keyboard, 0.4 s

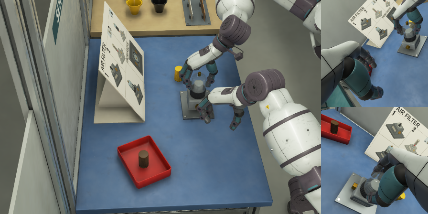R 154 1157 1266, 1 100 -1, -100 1 -7, 46, tips 20 23 153, 31 88 154, 5 90 154. L 204 1064 994, 1 100 -1, 87 -1 -50, 60, tips 21 -18 153, 30 -99 154, 6 -98 154. Camera 2126, 1 71 70, 100 -1 0

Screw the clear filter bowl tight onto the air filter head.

R> a3 w1 e44 x14
